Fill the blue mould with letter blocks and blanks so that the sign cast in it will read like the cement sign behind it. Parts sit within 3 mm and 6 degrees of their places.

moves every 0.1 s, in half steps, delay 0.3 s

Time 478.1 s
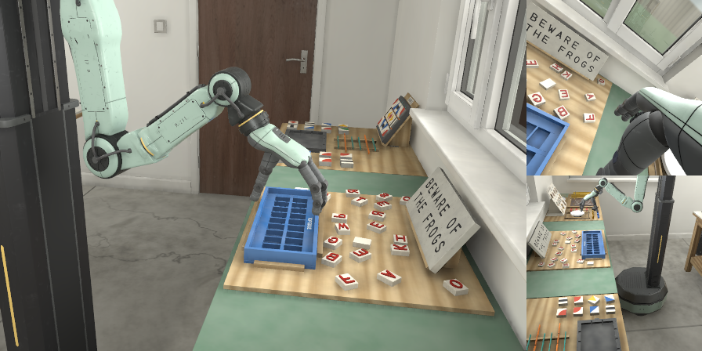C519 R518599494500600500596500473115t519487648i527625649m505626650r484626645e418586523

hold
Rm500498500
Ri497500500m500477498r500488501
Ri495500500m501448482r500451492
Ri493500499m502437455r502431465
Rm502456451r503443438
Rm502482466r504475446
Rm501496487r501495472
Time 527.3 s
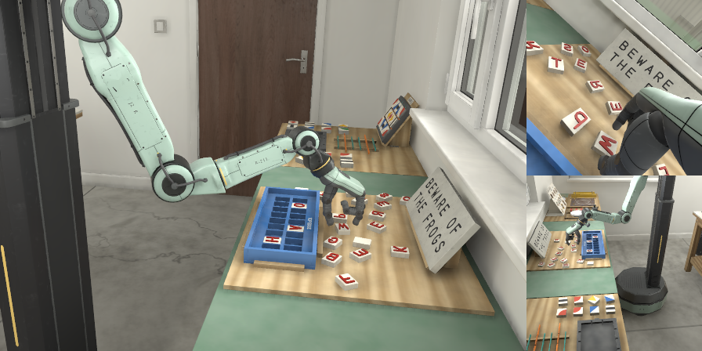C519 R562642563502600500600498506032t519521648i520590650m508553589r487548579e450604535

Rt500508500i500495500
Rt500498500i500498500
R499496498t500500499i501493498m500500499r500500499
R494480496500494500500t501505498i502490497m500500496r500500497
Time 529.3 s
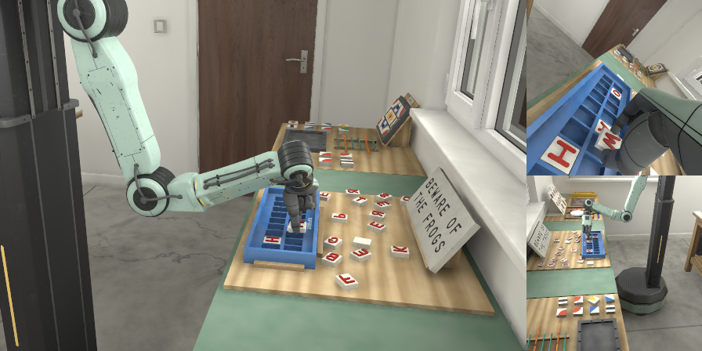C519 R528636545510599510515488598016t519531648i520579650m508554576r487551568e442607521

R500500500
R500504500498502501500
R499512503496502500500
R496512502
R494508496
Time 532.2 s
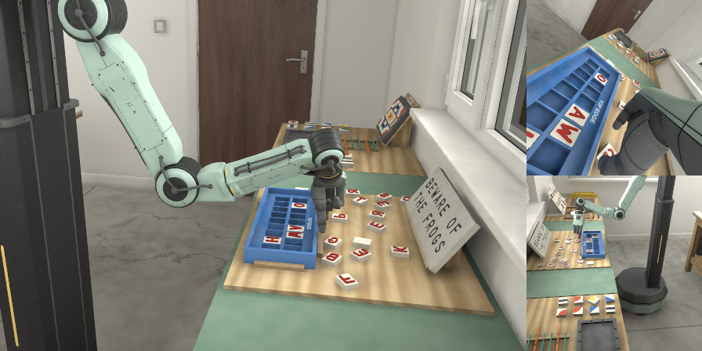C519 R549633544509600499523499597032t519521648i519592650m508552588r487549579e458601521

R555526499498508492500
R526516499
hold
hold
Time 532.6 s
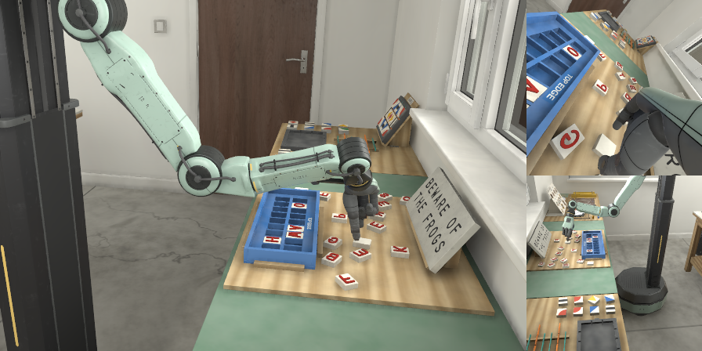C519 R570638544515599497532498595032t519521648i519592650m508552589r487548579e471594521

hold
R500522500t500501500i500498500
R500538500t500505500i500495500
R500528500t500508500i500491500
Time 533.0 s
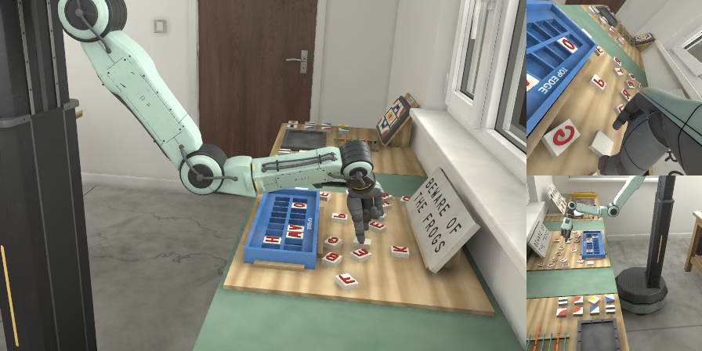C519 R572639543517599496533498594032t519521648i519592650m508552589r487548579e472593521

Rt500510500i501489500
Rt500510500i501489500
Rt500507500i501495500
Rt500498500
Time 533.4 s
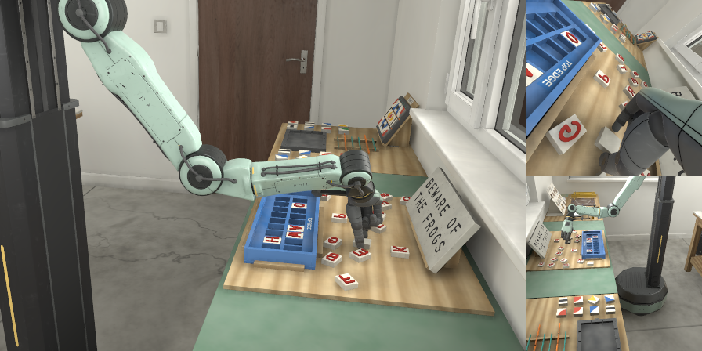C519 R572645544517599496533498594023t519527648i519586650m508552589r487548579e471593521

R498498501t501502499i501495498m500500499r500500499
R490482502500498500500t501506498i501491497m500500496r500500496
R476462505t501509498i501491498
R445452510503494501500t501510498m500500496r500500496
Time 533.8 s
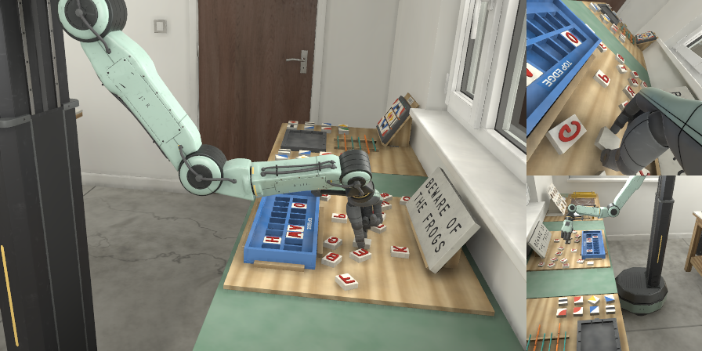C519 R572645543517598496533498594017t519530649i521581650m508552589r487548579e471593521

R417452517505490502500m500500496r500500497
R399460521506488504500i501491498m500500496r500500497
R389470524507488506500m500500496r500501497
R385486523507488506500
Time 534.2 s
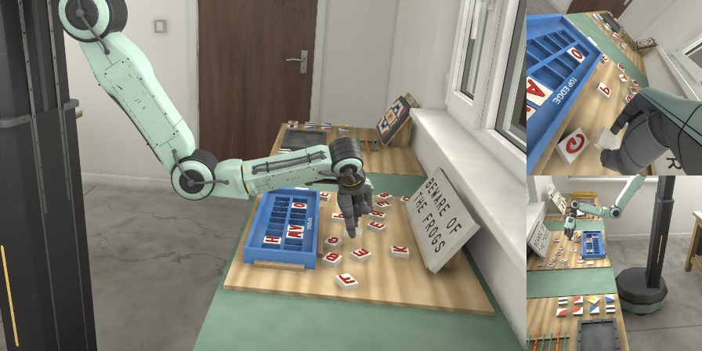C519 R563636545517598498530496595016t520530648i521579650m508552584r487549574e467596521

R383500524507486506500m500500496r500501497
R386512525507486506500
R392524524507488506500m500501497r500501497
R414528519504490505500
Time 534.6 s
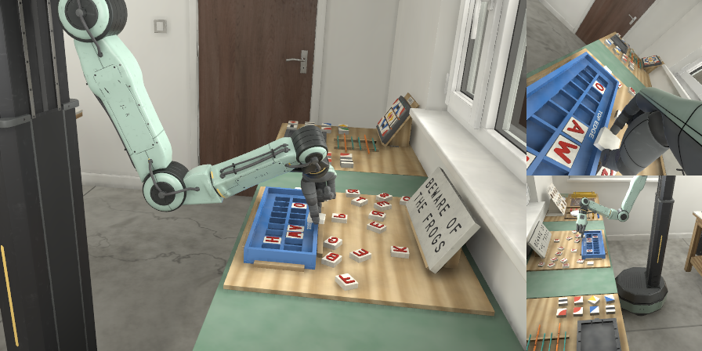C519 R539631551516599504521492597016t520531648i521579650m508552580r487550571e450605522

R442528512504492503500
R472518507t501510498m500501499r499501499
hold
R500502500
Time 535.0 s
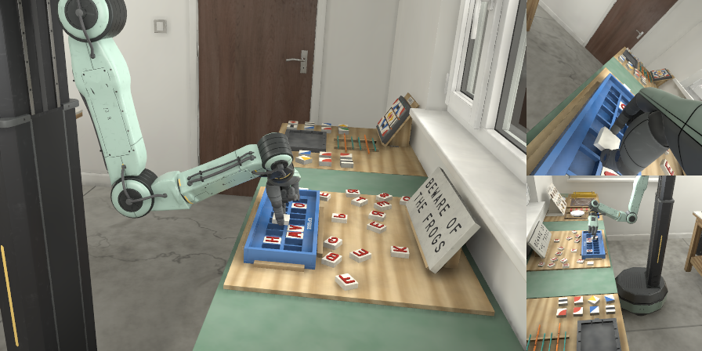C519 R517635555513599509514489598016t520531648i521579650m508553576r487551568e432610524

R500500500499500503500
hold
hold
R501508502499500503500
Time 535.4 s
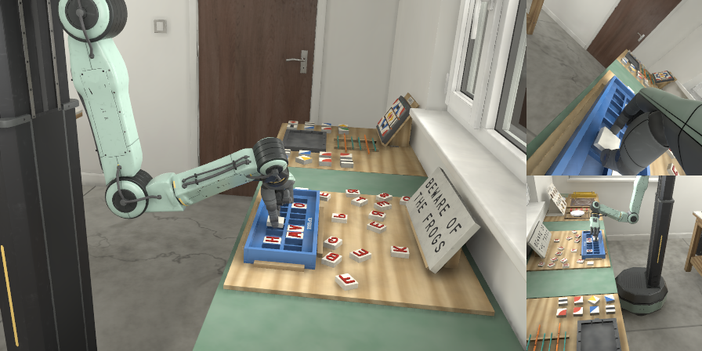C519 R515637556512599510513488598017t520531648i521579650m508554575r486552567e428610524

R504514503495500504500
R504510500
R505506496497500499500
R501506497490500494500
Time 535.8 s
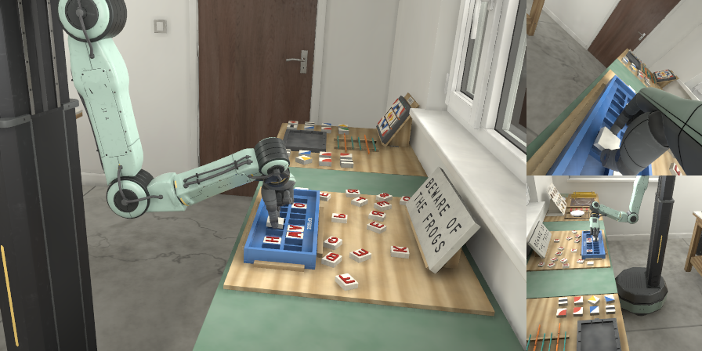C519 R515638556510599509513490599017t520531648i521579650m508554575r486552567e429610524

R495506504481500489500
R496504506485500492500
hold
hold
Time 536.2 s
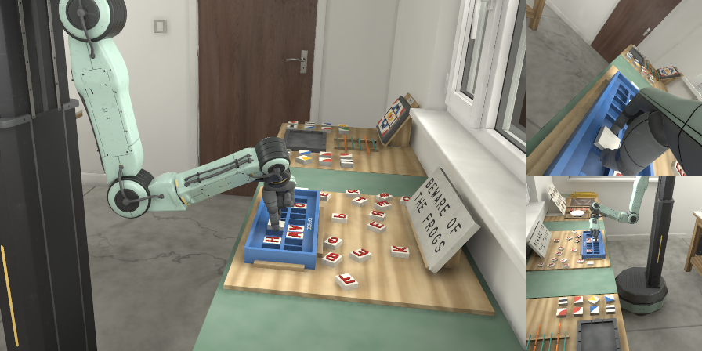C519 R516640556513599503513496599016t520531648i521579650m508554575r486552567e429610524

hold
R498500501t500507499i501493499
R497500504499500498500t500502500i500498500
Rt500499500i500501500
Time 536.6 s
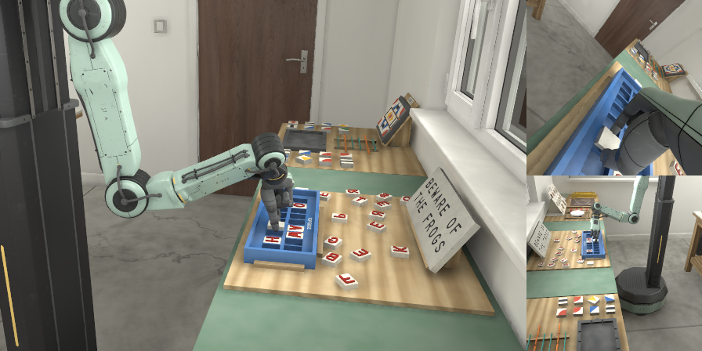C519 R516640556515599498513500599016t520531648i521579650m508554575r486552567e427611525

hold
hold
R499498498t500499500i500501500
R499490498t500497500i499503500
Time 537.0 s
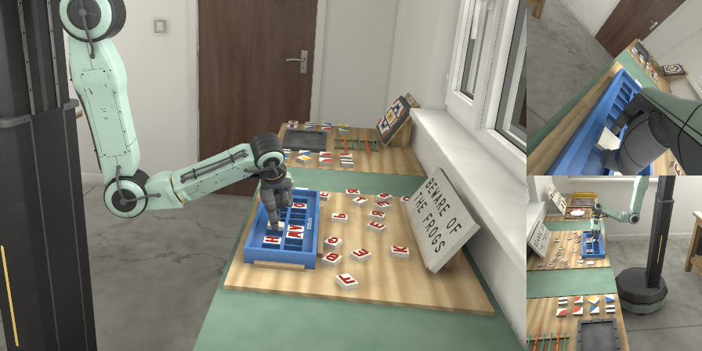C519 R516640557516599498513500599019t520529649i520580650m508554575r486552567e427611525

R502482499500502500500t500493500i499508500m500499504r500499504
R506478493500506500500t500492500i500510500m500498508r500499506
R513476481501514502500i500507500m500499510r501499506
R532476452502526504500m500500508r501499507
